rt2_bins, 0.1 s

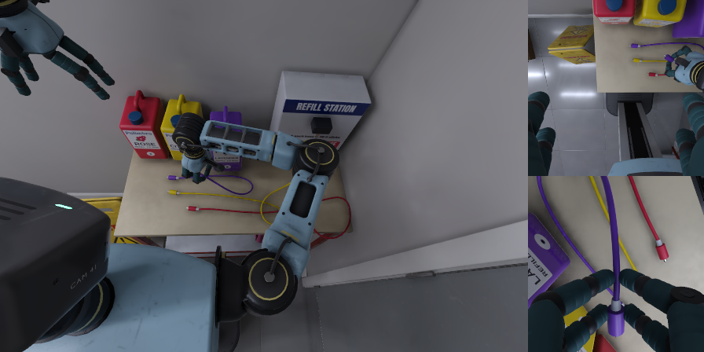R 413 -68 145, 1 2 -100, -87 49 0, 2, tips 18 -8 130, 19 10 130, -19 13 130, -19 -13 130. L 415 131 488, 0 0 -100, 0 -100 0, 112, tips 19 66 131, 19 -66 131, -19 -66 131, -19 66 131. Base. Camera 56 -185 841, 45 -11 -89, -3 -99 11

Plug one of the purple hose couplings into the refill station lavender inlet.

0 128 112 128 128 128 114 255 128 128 128 128 128 128 128 128 128 128 128 128 128 128 128 128 128 128 0 128 128 128 128 128 128 128 128 128 128 128 128 128 128 128
